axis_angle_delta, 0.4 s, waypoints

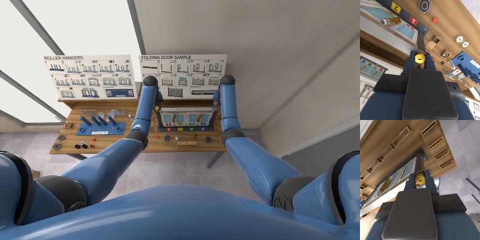R 639 -254 255, 0 0 -100, -42 -91 0, 27. L 631 156 256, 0 0 -100, -40 92 0, 27. Base. Head 0 58. Camera 99 0 956, 53 0 -85, 0 -100 0

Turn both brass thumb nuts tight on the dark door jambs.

right position: 0.0 0.1 0.0; rotation: 0.00 0.00 -1.00 33.2; gripper: 0.0
left position: 0.1 0.0 0.0; rotation: 0.10 0.20 0.97 0.4; gripper: 0.0
base: 0.0 0.0 0.0
head: -0.4 0.1
